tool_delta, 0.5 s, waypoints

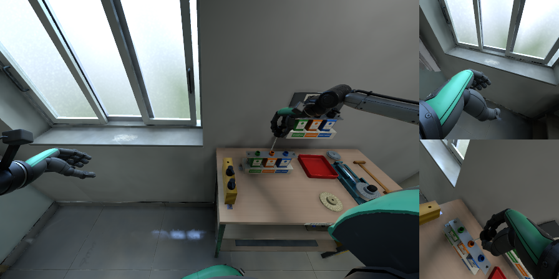R 293 352 462, 0 100 0, -39 0 92, 23, tips 15 27 124, 24 65 125, 6 66 125, -10 43 56, -22 41 51. L -371 347 271, 42 82 38, 66 1 -75, 64, tips 15 -7 124, 21 -86 125, 4 -86 126, -12 -87 121, -28 -89 109. Base. Camera 600, 1 65 76, 100 -1 0

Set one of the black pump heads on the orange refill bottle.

R490497515500500494486t501519494i499490497m500491497r500500500l501499501 L500500500500500500501t500500500i500500500m500500500r500501500l500500500 B500500500
